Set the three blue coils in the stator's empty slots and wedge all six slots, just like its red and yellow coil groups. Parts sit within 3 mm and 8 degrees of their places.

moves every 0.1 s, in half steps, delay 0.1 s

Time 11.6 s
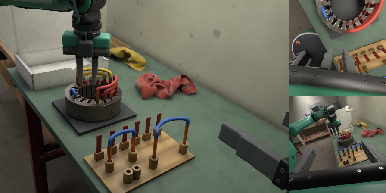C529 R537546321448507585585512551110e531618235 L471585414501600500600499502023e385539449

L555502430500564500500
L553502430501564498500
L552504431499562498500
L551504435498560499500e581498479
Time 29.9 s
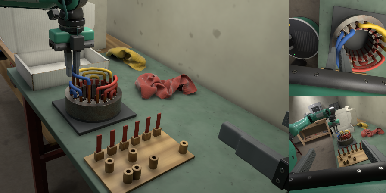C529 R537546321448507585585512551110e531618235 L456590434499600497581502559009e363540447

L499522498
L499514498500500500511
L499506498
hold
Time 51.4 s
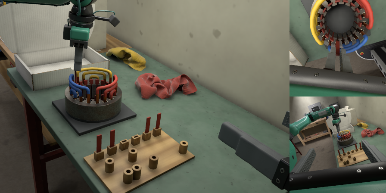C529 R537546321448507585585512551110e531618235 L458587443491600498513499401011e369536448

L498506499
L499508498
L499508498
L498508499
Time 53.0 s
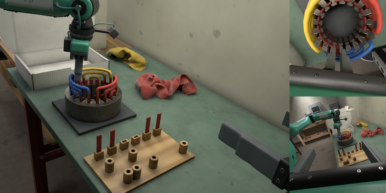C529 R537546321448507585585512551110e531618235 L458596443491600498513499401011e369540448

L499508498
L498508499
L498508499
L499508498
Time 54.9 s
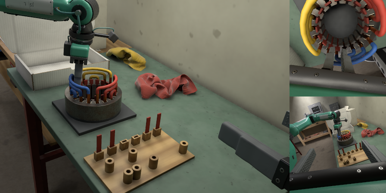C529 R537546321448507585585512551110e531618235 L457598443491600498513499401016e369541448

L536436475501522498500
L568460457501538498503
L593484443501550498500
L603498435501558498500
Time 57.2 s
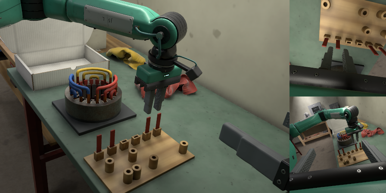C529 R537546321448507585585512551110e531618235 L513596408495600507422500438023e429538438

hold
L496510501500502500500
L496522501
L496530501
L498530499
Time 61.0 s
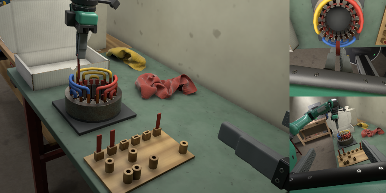C529 R537545321448507585585512551110e531618235 L460577439493600496545500411011e371532448

L497538497
L499528498e502504501
L499514498
hold
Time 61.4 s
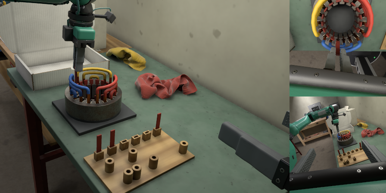C529 R537546321448507585585512551110e531618235 L458587439493600496547500412011e369535448

hold
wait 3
L501498498
L501498496
hold
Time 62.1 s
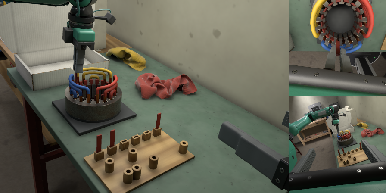C529 R537545321448507585585512551110e531618235 L459587439493600496547500411011e369535448

hold
hold
L496494499505500497500
L496490499508500494500
L496492499505500495500
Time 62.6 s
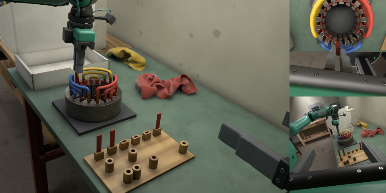C529 R537546321448507585585512551110e531618235 L459587438493600497547501411011e369535448

L499496498
hold
hold
hold
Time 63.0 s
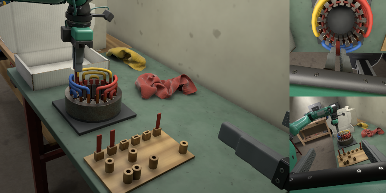C529 R537546321448507585585512551110e531618235 L458586438496600500547502412011e368535448

L499502498
L499504498
L500506500
L500506500
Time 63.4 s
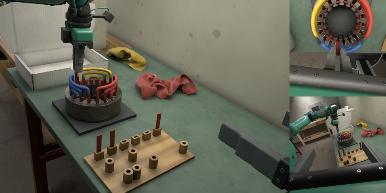C529 R537545321448507585585512551110e531618235 L459586438496600500547502411011e368535448

L499508498
L499508498
L499508498
L498508499
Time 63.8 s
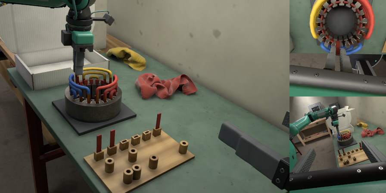C529 R537546321448507585585512551110e531618235 L459588438496600500547502411011e368536448

L498510499
L498514499
L498500499
hold
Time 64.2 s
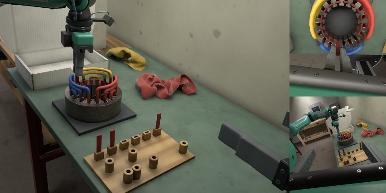C529 R537545321448507585585512551110e531618235 L459589438496600500547502412011e368536448

hold
hold
hold
hold
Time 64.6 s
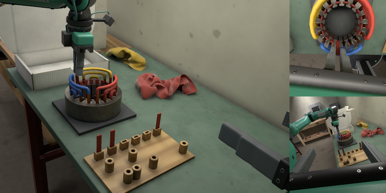C529 R537546321448507585585512551110e531618235 L459589439496600500547502411011e368536448

hold
L499500498497500503500
L500502500496500505500
L500506500
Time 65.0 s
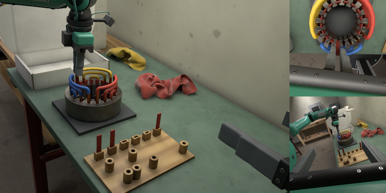C529 R537545321448507585585512551110e531618235 L459589438494600498547501411011e368536448

L498512499499500502500
L498516499
L498498499
hold
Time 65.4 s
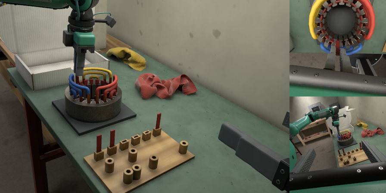C529 R537545321448507585585512551110e531618235 L459589438493600498546502411011e370536448

hold
hold
hold
hold
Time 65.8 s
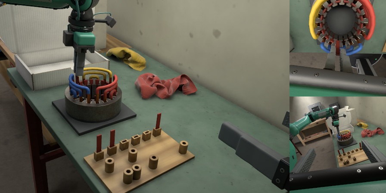C529 R537545321448507585585512551110e531618235 L459589438493600498546501411011e369536448

hold
L498500499
L497502497
L497506497
L499510498
L498516499
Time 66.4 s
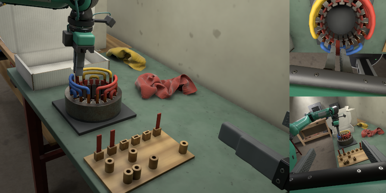C529 R537545321448507585585512551110e531618235 L459589438493600498547502411011e369536448

L498500499
hold
hold
hold
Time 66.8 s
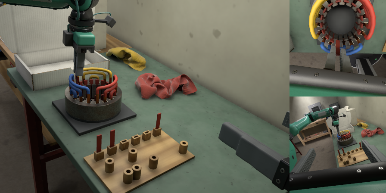C529 R537546321448507585585512551110e531618235 L459589439493600498546501411011e369536448

hold
hold
hold
L497500497
L497502497
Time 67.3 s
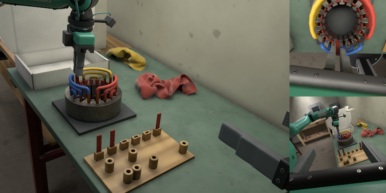C529 R537545321448507585585512551110e531618235 L459589438493600498546501411011e369536448

L497506497
L499512498
L499516498
L498500499
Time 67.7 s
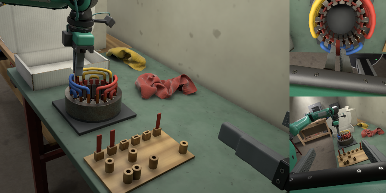C529 R537545321448507585585512551110e531618235 L458589438493600498547502411011e369536448

hold
hold
hold
hold
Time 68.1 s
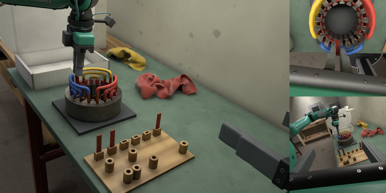C529 R537546321448507585585512551110e531618235 L458589438493600498546501411011e369537448

hold
L501500498498500501500
L500500500494500507500
L502502501492500508500
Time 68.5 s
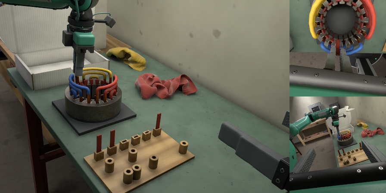C529 R537545321448507585585512551110e531618235 L459589438492600497547501411011e369537448

L502506499494500507500
L501510498
L499516498
L498498499
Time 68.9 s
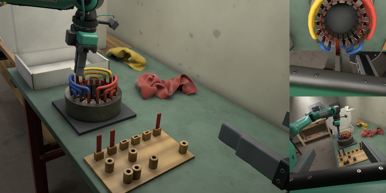C529 R537545321448507585585512551110e531618235 L459589439488599494547500411011e372536449

L498498499
hold
hold
hold
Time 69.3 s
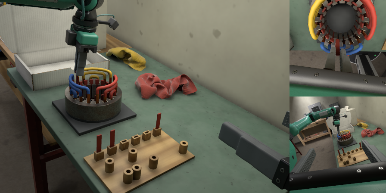C529 R537546321448507585585512551110e531618235 L459589439488599493547500411011e372537449

hold
L499498498501500498500
L497500497502500492500
L495502496505500491500
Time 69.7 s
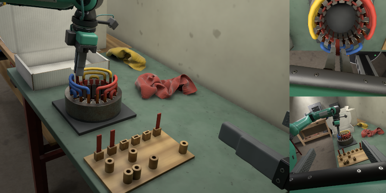C529 R537545321448507585585512551110e531618235 L459589439489599494546499411011e372537449

L497506497
L499512498
L499516498
L500500500
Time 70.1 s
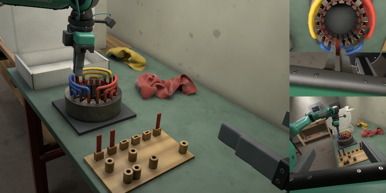C529 R537545321448507585585512551110e531618235 L459589438492600496546500411011e369537448

hold
L498500499
hold
hold
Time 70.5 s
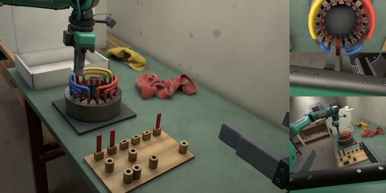C529 R537546321448507585585512551110e531618235 L459589438492600495546499411011e369537448

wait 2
L499506498
L499510498501500498500
L499516498
L498520499
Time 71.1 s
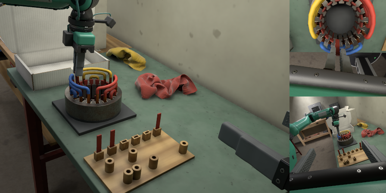C529 R537545321448507585585512551110e531618235 L459589438493600496546500411011e369537448

L500500500500500500500
hold
hold
hold
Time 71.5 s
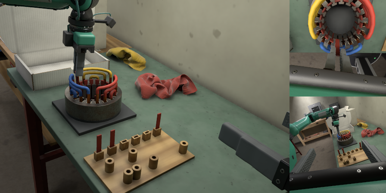C529 R537546321448507585585512551110e531618235 L459589438493600496546500411011e369538448

hold
L498498499
hold
L498492499498500501500
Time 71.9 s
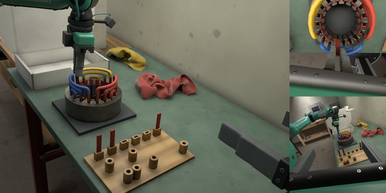C529 R537545321448507585585512551110e531618235 L459589438493600496546500411011e369538448

L499486498495500503500
L501488498494500507500
L500494500493500510500
L500496500
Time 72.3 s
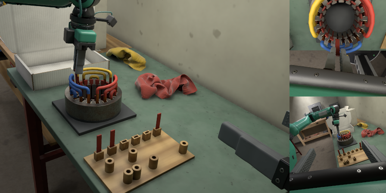C529 R537545321448507585585512551110e531618235 L459588438489599492547498412011e370537448

L500498500498502501500
hold
L497498497500500500500
hold
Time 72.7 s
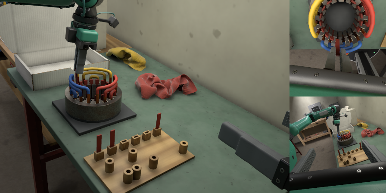C529 R537545321448507585585512551110e531618235 L459587439487599490546497411011e372537449

hold
L498502499
L496504499
L497506497
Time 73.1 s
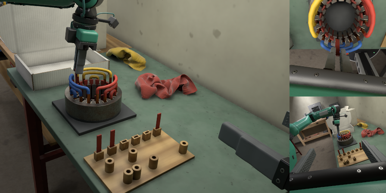C529 R537546321448507585585512551110e531618235 L459588439487599490546497411011e372537449

L499506498
L499506498
L498508499
L498510499
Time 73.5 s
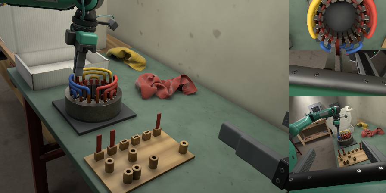C529 R537546321448507585585512551110e531618235 L458590438487599490546497411011e372538449

L498510499
L499508498
L499508498
L501508498
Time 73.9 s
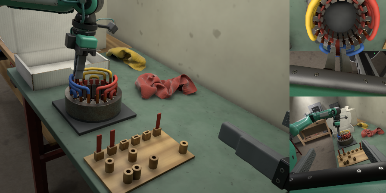C529 R537545321448507585585512551110e531618235 L458592438487599490546497411011e372539449

L500508500
L498508499
L499508498
L499508498
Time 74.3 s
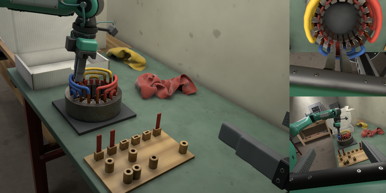C529 R537546321448507585585512551110e531618235 L458594438487599490546497411011e372539449

L499508498
L498508499
L498508499
L499510498
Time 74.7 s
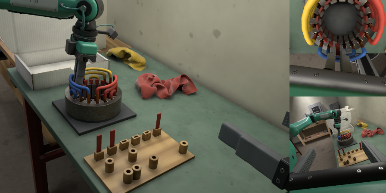C529 R537546321448507585585512551110e531618235 L458596438487599490546497411011e372540449

L499510498
L501508498
L500508500
L498508499
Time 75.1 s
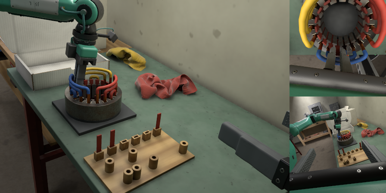C529 R537545321448507585585512551110e531618235 L459599438487599490546497411011e372541449

L499508498
L499508498
L499508498500500500510
L498504499500500500505
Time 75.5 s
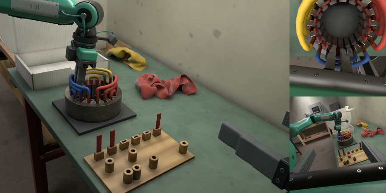C529 R537546321448507585585512551110e531618235 L458601438487599490546497411011e372542449

hold
hold
hold
hold
L499484498
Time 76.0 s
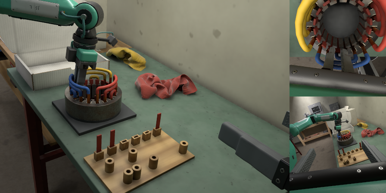C529 R537546321448507585585512551110e531618235 L458602438487599490546497411016e372542449

L499464498
L501440496e504474499
L505428491500506500500
L516436473501522498500
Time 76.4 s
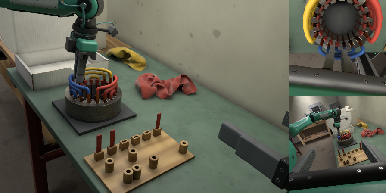C529 R537545321448507585585512551110e531618235 L459592438487599490546497411016e372539449

L529458454500538494503
L540480438500552492500
L545494429500560492500
L547502428500562494500e566492500
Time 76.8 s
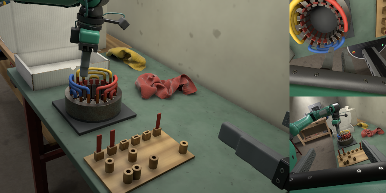C529 R537546321448507585585512551110e531618235 L466585427489599495515496401019e379536449

L549502428500562494500
L547500428502562494500
L547502428502562494504
L547502428501562496500
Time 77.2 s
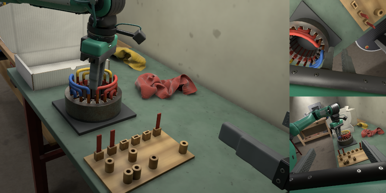C529 R537546321448507585585512551110e531618235 L477585411491600500467498406020e393534448

L545504429503560497500
L541508435503554497500e571494482
L537514442502546499500
L529526456502532499500
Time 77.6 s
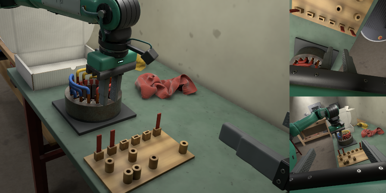C529 R537546321448507585585512551110e531618235 L487587396494600506430500428023e410534445

L519538470500518500500
L509536482498508499500
L503530488
L499516496501500498500
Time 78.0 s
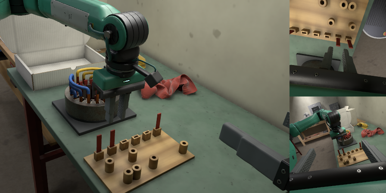C529 R537546321448507585585512551110e531618235 L491595390495600507422500438023e418537443

hold
hold
L498498499
L498500499
L498510499
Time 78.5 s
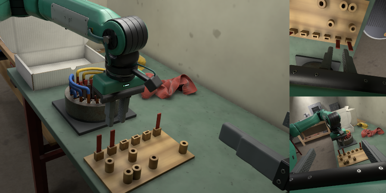C529 R537546321448507585585512551110e531618235 L491596390496600507422501438023e419538443

L498522501
L498530501
L498530501
L498522499500500500500
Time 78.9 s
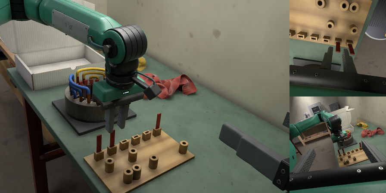C529 R537546321448507585585512551110e531618235 L491602390495600507422501438023e419540443

L498514499
hold
hold
L498498499500500500477
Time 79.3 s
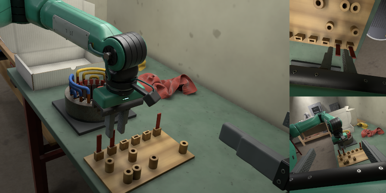C529 R537546321448507585585512551110e531618235 L491604390495600507422501438023e419542443

hold
hold
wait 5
L496498501
hold
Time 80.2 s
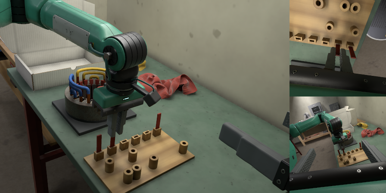C529 R537546321448507585585512551110e531618235 L491604390495600507422500438011e420542443

hold
hold
L496484499
L496464499
L498446499
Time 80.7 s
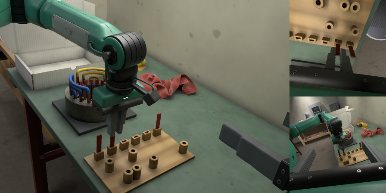C529 R537546321448507585585512551110e531618235 L491603390495600507422501438011e419542443

L498432499
L498414501
L497402503500496500500e495446495
L490410512500486500500
